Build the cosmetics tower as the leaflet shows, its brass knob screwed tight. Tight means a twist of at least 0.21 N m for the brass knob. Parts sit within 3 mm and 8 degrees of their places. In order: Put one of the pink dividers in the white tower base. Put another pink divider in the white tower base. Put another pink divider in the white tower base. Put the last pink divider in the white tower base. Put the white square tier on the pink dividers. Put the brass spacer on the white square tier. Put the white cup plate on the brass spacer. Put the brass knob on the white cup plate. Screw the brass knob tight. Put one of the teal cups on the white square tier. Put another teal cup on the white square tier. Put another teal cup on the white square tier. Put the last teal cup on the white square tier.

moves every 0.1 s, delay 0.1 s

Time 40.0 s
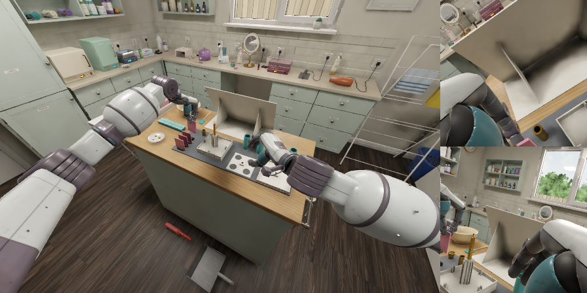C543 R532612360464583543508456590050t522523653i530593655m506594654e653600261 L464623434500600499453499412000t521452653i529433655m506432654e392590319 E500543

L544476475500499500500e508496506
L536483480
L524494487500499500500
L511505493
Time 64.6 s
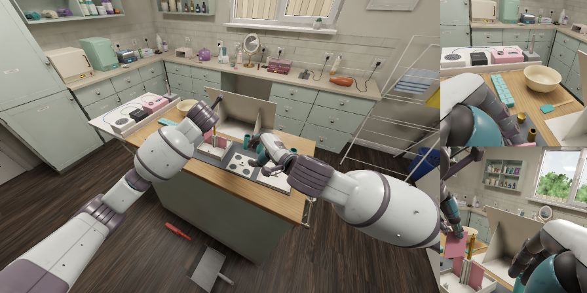C543 R532612360464583543508456590050t522523653i530593655m506594654e652600261 L485614408533580550584499445000t521452653i529433655m506431654e411625304 E500543

L506509498499494501500
hold
L500502500
hold
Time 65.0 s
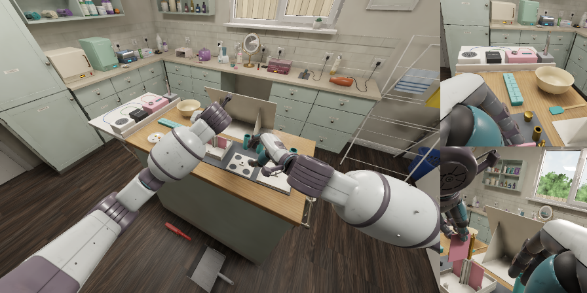C543 R532612360464583543508456590050t522523653i530593655m506594654e652600261 L487615407527581553589500455000t521452653i529433655m506431654e417626305 E500543

hold
hold
hold
L500501500500499501500
L501501500501497502500
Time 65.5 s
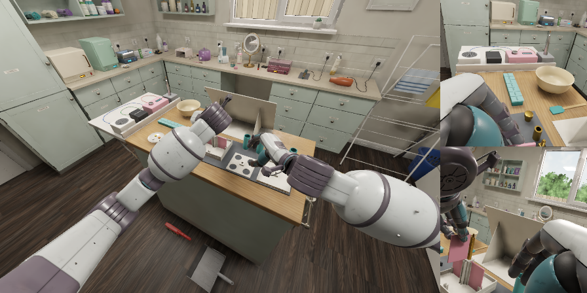C543 R532612360464583543508456590050t522523653i530593655m506594654e652600261 L487616407527581552589500454000t521452653i529433655m506431654e417626305 E500543

L501502500501496502500
L502503500501496502500
L501504500502496502500
L501505500
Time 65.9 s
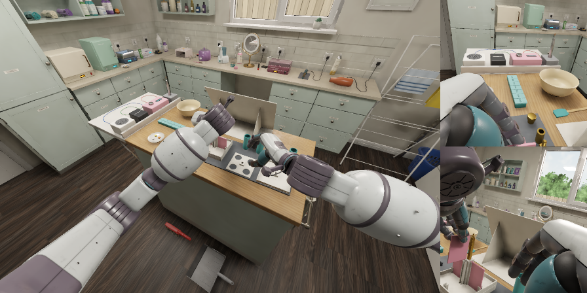C543 R532612360464583543508456590050t522523653i530593655m506594654e652600261 L487616407523581554591502459000t521452653i529433655m506431654e419626306 E500543

L500509500501498501500
L500514500
L501521501e498506494
L501526501e497507492
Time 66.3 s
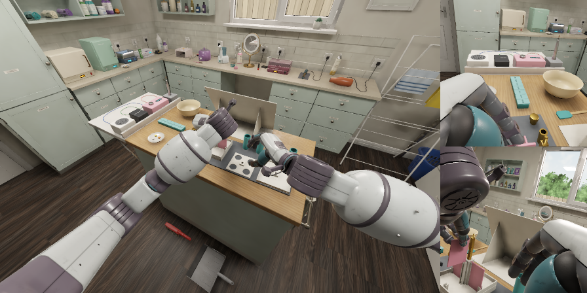C543 R532612360464583543508456590050t522523653i530594655m506594654e652600261 L488620407520580556592504461000t521452653i529433655m506431654e420628305 E500543

L501527501e497507491
L500524501e498508491
L500518501e499506494
L500513500e499504495
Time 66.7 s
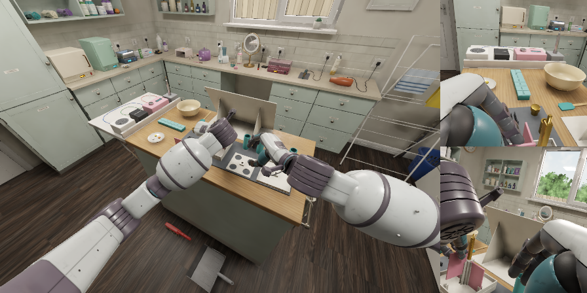C543 R532612360464583543508456590050t522523653i530594655m506594654e652600261 L488630407519580556592505462000t521452653i529433655m506431654e419630302 E500543

L500505500
L500501500
hold
hold
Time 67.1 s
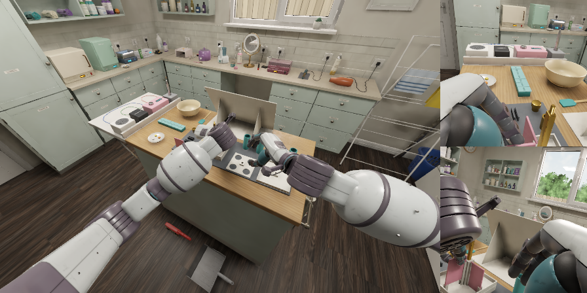C543 R532612361464583543508456590050t522523653i530593655m506594654e652600261 L488633408520580556592505462000t521452653i529433655m506431654e419632300 E500543

hold
L500500500
L500501500
L500502500500500499500
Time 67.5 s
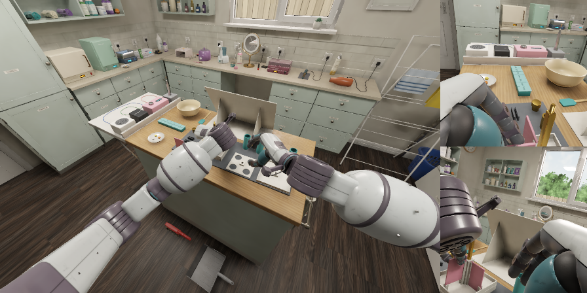C543 R532612360464583543508456590050t522523653i530593655m506594654e652600261 L488633407520580556592505462000t521452653i529433655m506431654e419632300 E500543

L500504500
L500505500
L500506500
L500505500
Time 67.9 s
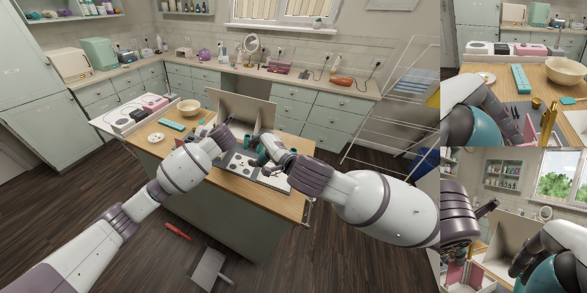C543 R532612360464583543508456590050t522523653i530593655m506594654e652600261 L488635407520580556592504462000t521452653i529433655m506431654e419632300 E500543

L500505500
L500505500
L500505500
L500505500
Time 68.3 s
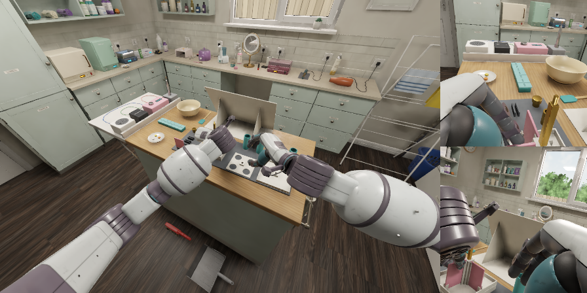C543 R532612360464583543508456590050t522523653i530593655m506594654e652600261 L488637407520580556592504462000t521452653i529433655m506431654e419633299 E500543

L500504500
L500504500
hold
hold
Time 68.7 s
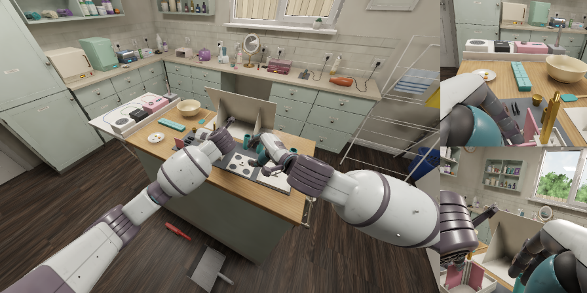C543 R532612361464583543508456590050t522523653i530594655m506594654e652600261 L488638408520580557592504462000t522452653i530433655m506431654e419633298 E500543

L500500500
hold
hold
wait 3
Lt500495499i500504499m500502500
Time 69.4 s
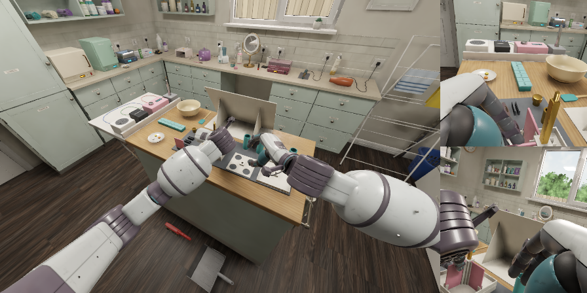C543 R532612360464583543508456590050t522523653i530593655m506594654e652600261 L488638407520580556592504462000t521453653i530433655m506431654e419634298 E500543

Lt501500500i500501500m500501500
Lt500501500i500499500m500499500
hold
Lt500501500i500499500m500498500
Li500499500
Lt500503500i500497500m500497500
Lm500498500
Li500497500
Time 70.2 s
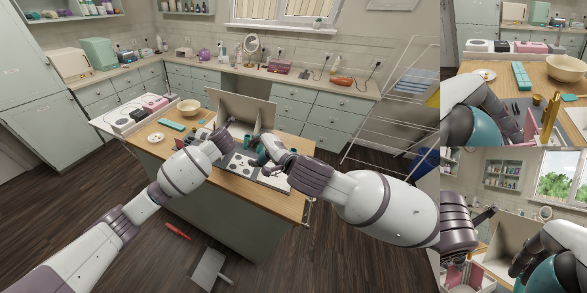C543 R532612360464583543508456590050t522523653i530593655m506594654e652600261 L488638407520580556592504462006t522456653i530430655m506428654e419634298 E500543

Li500497500m500499500
hold
L500499500t500501500
hold
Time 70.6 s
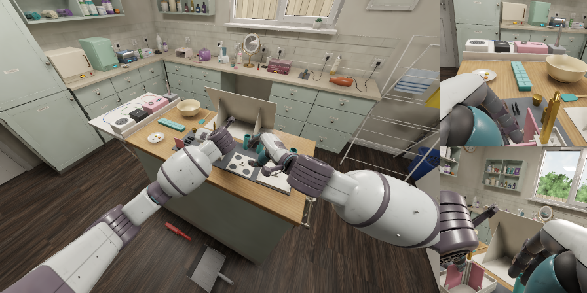C543 R532612360464583543508456590050t522523653i530593655m506594654e652600261 L488638407520580556592504462010t522457653i530426655m506427654e419633298 E500543

L500499500
L500495500
R500500500 L500486500
L498480501499502501500
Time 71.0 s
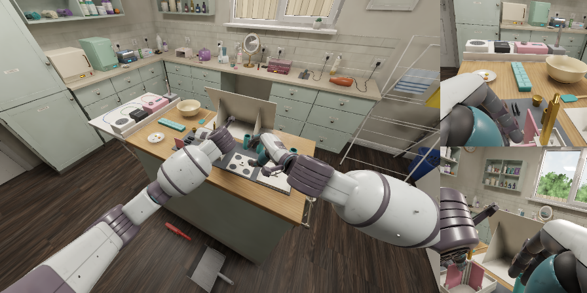C543 R532612360464583543508456590050t522523653i530593655m506594654e652600261 L488636407520580556592504462011t521458653i530426655m506427654e419633298 E500543

L494480502498506503500
L488485503497511505500
L484492503497516506500e467486501
L482496504497518507500e462484499
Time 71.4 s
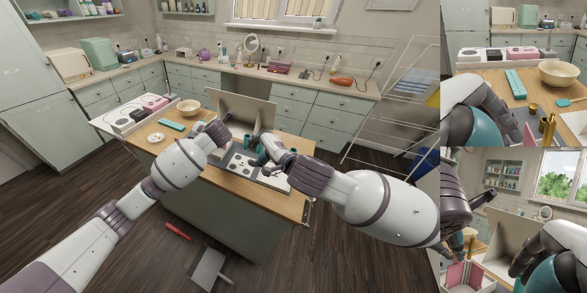C543 R532612360464583543508456590050t522523653i530593655m506594654e652600261 L485630408522583552587507452011t521458653i530426655m506427654e415630301 E500543

L482498504496519507500
L483498504496519507500
L483498504496519507500
L483498504497519507500
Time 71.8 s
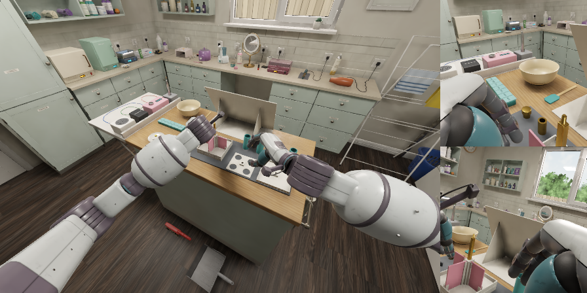C543 R532612360464583543508456590050t522523653i530593655m506594654e653600261 L479629409525588541571512431011t521458653i530426655m506427654e402624300 E500543

L483497504497519507500
L483498504496518507500e469479497
L482498504496518507500e470478497
L482498504496518506500e472478497
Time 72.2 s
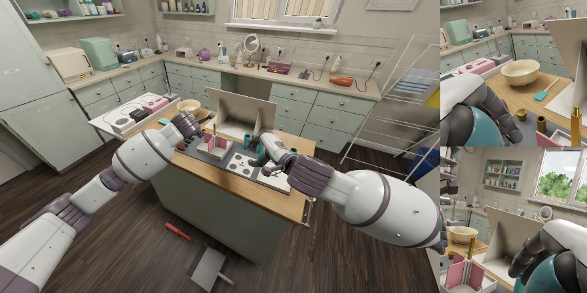C543 R532612361464583543508456590050t522523653i530593655m506594654e653600261 L472628410524592531550515415011t521458653i530426655m506427654e390617299 E500543

L483500504496519506500
L484498504497519507500
L484498504497519507500
L484499504496519507500
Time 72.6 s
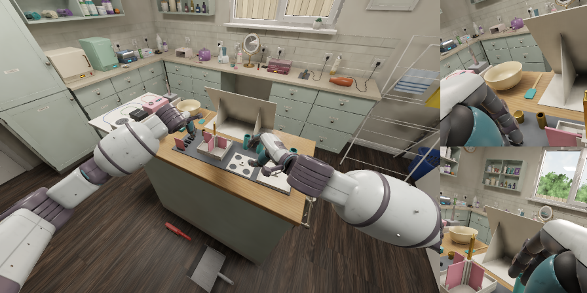C543 R532612361464583543508456590050t522523653i530593655m506594654e653600261 L465628412521596520525515404011t521458653i530426655m506427654e379608298 E500543

L483498504496518507500
L484498504496518507500
L484498504496518506500
L484499504496519506500
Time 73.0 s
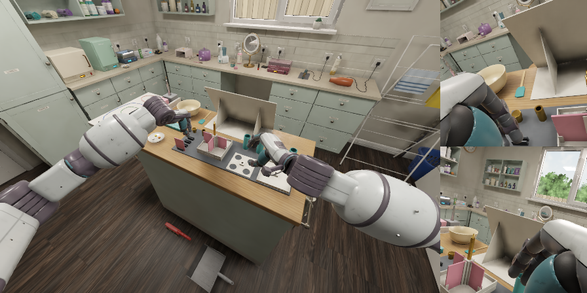C543 R532612361464583543508456590050t522523653i530593655m506594654e652600261 L459627413515598510498511401011t521458653i530426655m506427654e373601298 E500543

L483498504496519507500
L484498505496518507500
L485498504496518507500
L486503503497517507500
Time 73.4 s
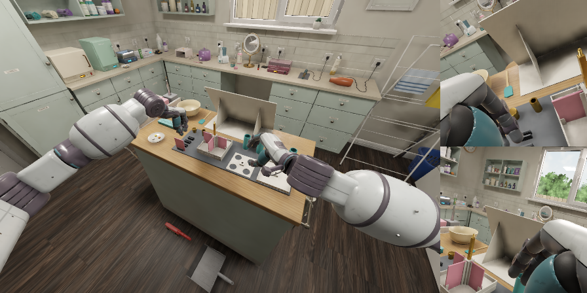C543 R532612361464583543508456590050t522523653i530593655m506594654e653600261 L452627414507600502472504404011t521458653i530426655m506427654e370594300 E500543

L487510503497515506500e498490504
L490516502498510504500
L495519501
L499517500
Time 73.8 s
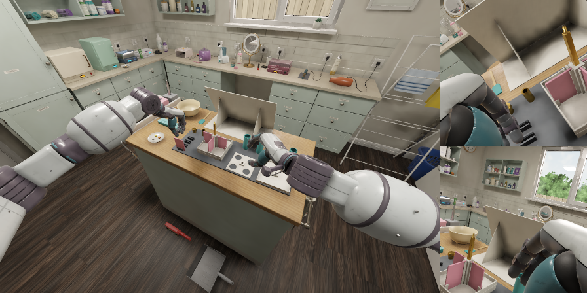C543 R532612360464583543508456590050t522523653i530593655m506594654e652600261 L447631415500600498455498411011t521458653i530426655m506427654e369590302 E500543

L500509500500500500500
hold
hold
hold
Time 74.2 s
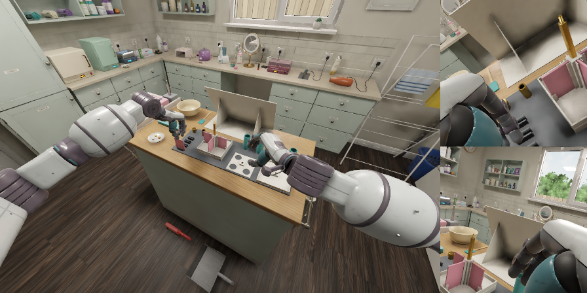C543 R532612360464583543508456590050t522523653i530594655m506594654e652600261 L447634415500600498455498411011t521458653i530426655m506427654e370591301 E500543

L501508500500501500500
L502515500500502500500
L502519499
L501516500
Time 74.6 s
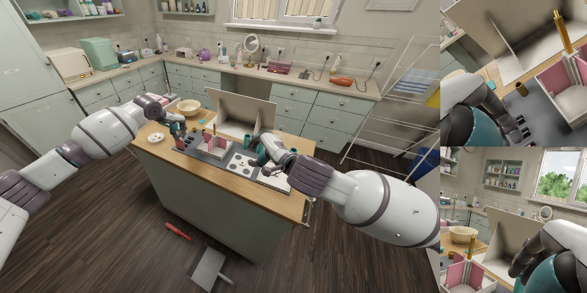C543 R532613360464583543508456590050t522523653i530593655m506594654e652600261 L448638415500600498453498412011t521458653i530426655m506427654e370593301 E500543

L500510500
hold
L500500500
hold
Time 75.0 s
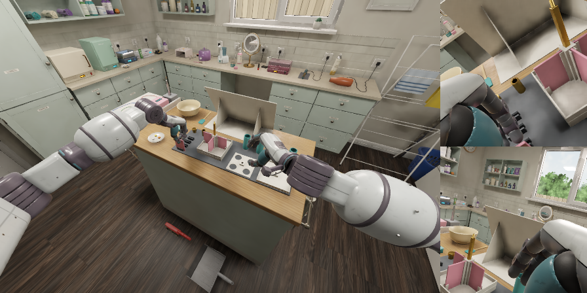C543 R532612360464583543508456590050t522523653i530593655m506594654e652600261 L448641414500600498453498412011t521458653i530426655m506427654e371594300 E500543

hold
Lt500497500i500505499m500503500
Lt500496500i500507499m500504500
Lt500496500i500506500m500504500
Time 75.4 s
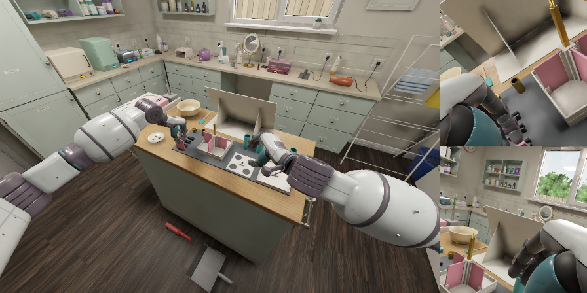C543 R532612360464583543508456590050t522523653i530593655m506594654e652600261 L448641414500600498453498412008t521456653i530429655m506428654e371594300 E500543

Lt500496500i500504500m500505500
Lt500501500i500499500m500505500
Lt500500499i500502500m500499500
Lt500495498i500504498m500499499
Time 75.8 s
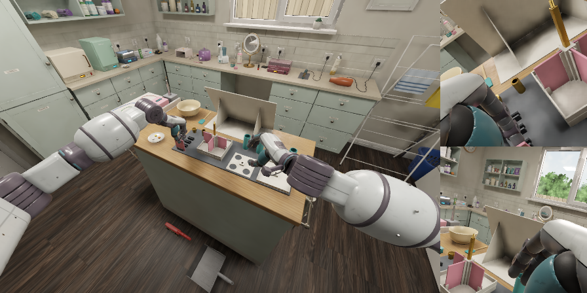C543 R532612360464583543508456590050t522523653i530593655m506594654e652600261 L448641414500600498453498412002t521455653i530432655m506433655e371594300 E500543

Lt501489497i500507498m500501499
Lt501488497i500508497m500503499
hold
L500495500
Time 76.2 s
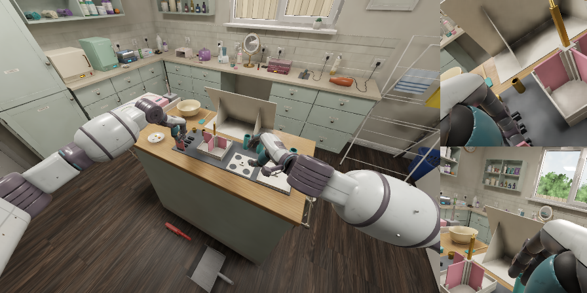C543 R532612360464583543508456590050t522523653i530593655m506594654e652600261 L448641414500600498453498412000t522453653i530433655m506432654e371594300 E500543

L500488500
L503482504500497500500m501503498
L507483509500492500500
L512486514500487500500
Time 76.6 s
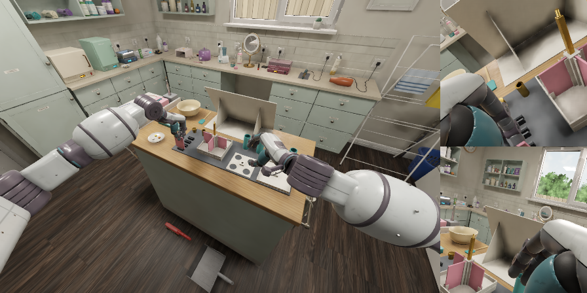C543 R532612361464583543508456590050t522523653i530594655m506594654e653600261 L449637416500600498456498410000t522453653i530433655m506432654e371593301 E500543

L516488519500484500500
L517489522500482501500e523497521
L518490522500481501500e525497522
L518489522501480501500e527497522
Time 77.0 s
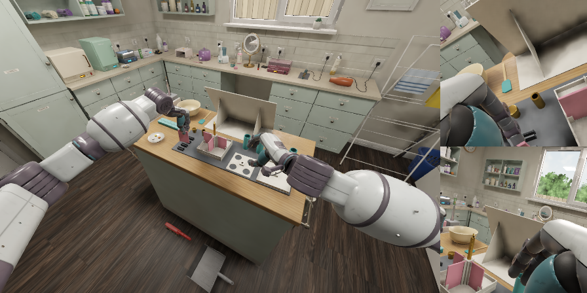C543 R532612360464583543508456590050t522523653i530593655m506594654e652600261 L454632423500600497477497403000t522453653i530433655m506432654e378593308 E500543

L518490522501480501500
L518489522501480501500
L517489522501481501500
L517490521501481501500
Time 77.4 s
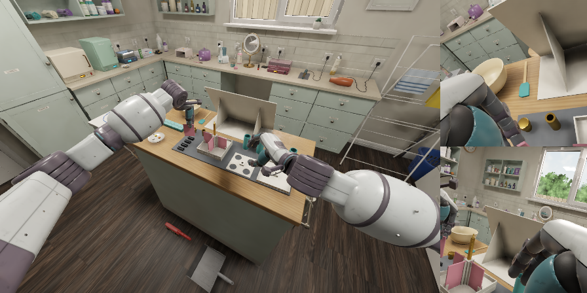C543 R532612361464583543508456590050t522523653i530593655m506594654e652600261 L461628432501600498505498400000t522453653i530433655m506432654e390592317 E500543

L518489520501481501500
L519490517501480501500
L520489514501480501500
L522489510501480501500e536490518
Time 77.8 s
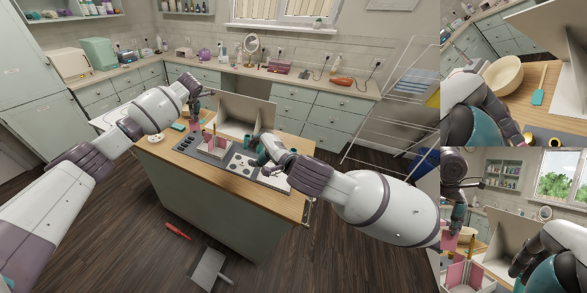C543 R532612360464583543508456590050t522523653i530593655m506594654e652600261 L468624439501600498531498405000t522453653i530433655m506432654e404590325 E500543

L523489506501481501500
L524489501500481502500
L525491496500480502500
L528490493500480501500
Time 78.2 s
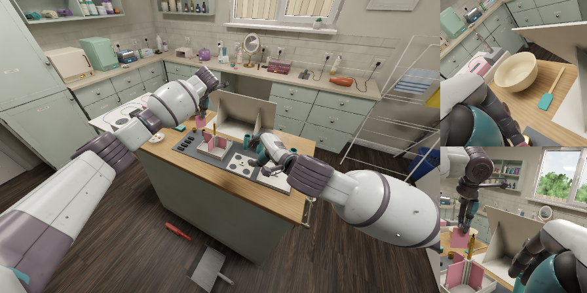C543 R532612360464583543508456590050t522523653i530593655m506594654e652600261 L477620441501600499555498417000t522453653i530433655m506432654e418586331 E500543

L529490489500481501500
L529490486500481501500
L529489484500481501500e536492507
L529490484500481501500e536492506
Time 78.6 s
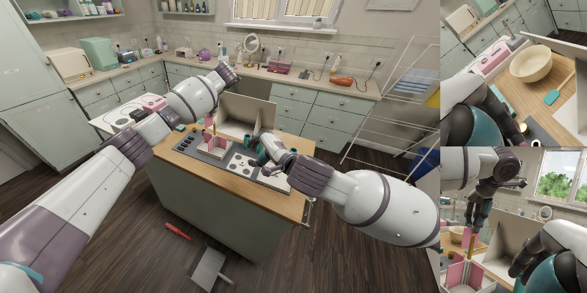C543 R532612360464583543508456590050t522523653i530594655m506594654e652600261 L489616437501600499576499435000t522453653i530433655m506432654e432584335 E500543

L528490486500482501500e536491505
L522497488500485501500t502490497m500504498e530495503
L514505492500491501500e518498501
L506508496499496501500e508500500
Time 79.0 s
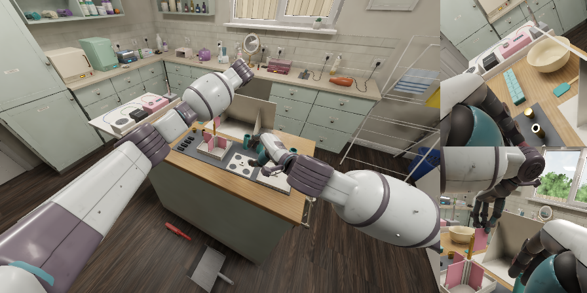C543 R532612361464583543508456590050t522523653i530593655m506594654e652600261 L498613432500600500589500453000t522453653i530433655m506432654e445582337 E500543

Le503500500
L500501500
hold
hold
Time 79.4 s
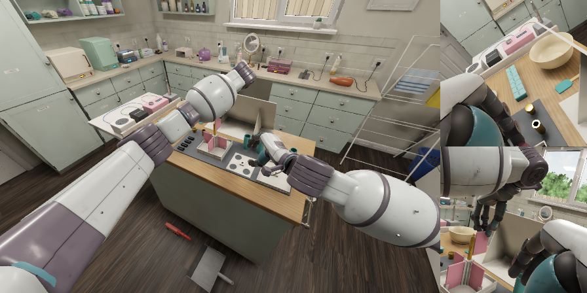C543 R532612361464583543508456590050t522523653i530594655m506594654e653600261 L499615431499600499589500455000t522453653i530433655m506432654e448582337 E500543

hold
hold
L501501499501498500500e497497501
L501503497502497500500e494494502
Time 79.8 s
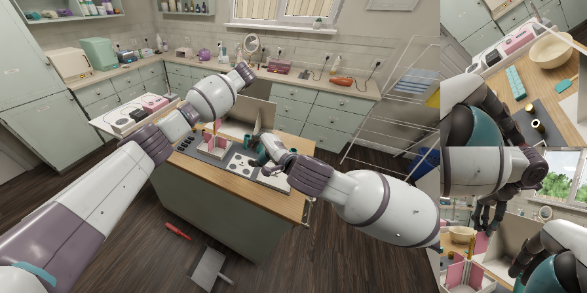C543 R532612361464583543508456590050t522523653i530593655m506594654e652600261 L499615431499600499589500455000t522453653i530433655m506432654e448582337 E500543

L501506496502498501500e495497501
L501508497502499501500e498502499
L501514498e500507498
L500517499500499500500
